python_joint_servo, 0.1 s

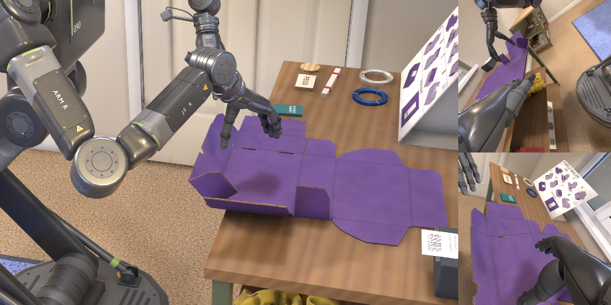R joints 44 25 -49 111 43 -79 13, 457 -20 869, -2 1 -100, 68 73 -1, 96, tips 15 -12 123, 21 106 124, 4 107 125, -12 107 121, -27 102 104. L joints 23 93 -58 125 111 -27 -62, 286 298 817, 2 -5 -100, -38 92 -6, 27, tips 56 -104 75, 26 -138 103, 4 -153 103, -17 -144 97, -40 -122 86. Torso joints 290. Base. Camera 705 -1428 1662, -17 85 -50, 98 21 2
right.servo_j([0.775, 0.432, -0.862, 1.931, 0.757, -1.375, 0.230])
right.gripper.move(0.096)
right.move_thumb(0.015, -0.012, 0.123)
right.move_index(0.021, 0.106, 0.124)
right.move_middle(0.004, 0.107, 0.125)
right.move_ring(-0.012, 0.107, 0.121)
right.move_little(-0.027, 0.102, 0.104)
left.servo_j([0.406, 1.631, -1.016, 2.177, 1.941, -0.478, -1.077])
left.gripper.move(0.027)
left.move_thumb(0.056, -0.104, 0.075)
left.move_index(0.026, -0.138, 0.103)
left.move_middle(0.004, -0.153, 0.103)
left.move_ring(-0.017, -0.144, 0.097)
left.move_little(-0.040, -0.122, 0.086)
torso.move(0.290)
base.move(0.000, 0.000, 0.000)

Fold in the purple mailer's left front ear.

right.servo_j([0.748, 0.435, -0.873, 1.914, 0.736, -1.339, 0.217])
right.move_thumb(0.015, -0.012, 0.122)
right.move_middle(0.004, 0.106, 0.125)
right.move_ring(-0.013, 0.108, 0.121)
right.move_little(-0.028, 0.105, 0.102)
left.servo_j([0.390, 1.605, -1.027, 2.177, 1.885, -0.457, -1.044])
left.move_thumb(0.056, -0.104, 0.074)
left.move_index(0.026, -0.143, 0.097)
left.move_little(-0.040, -0.123, 0.085)
